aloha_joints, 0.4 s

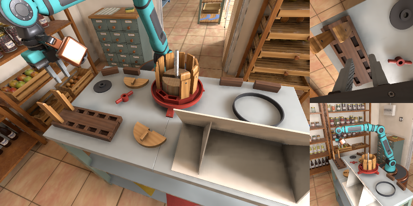R joints 36 18 73 0 89 -91, 695 -455 201, 0 1 -100, -82 57 1, 28. Camera 1179 -123 508, -68 0 -74, 11 99 -10
[0.625, 0.317, 1.267, 0.007, 1.559, -1.586, 0.25]

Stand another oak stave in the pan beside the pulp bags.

[0.682, 0.385, 1.219, 0.003, 1.529, -1.830, 0.25]
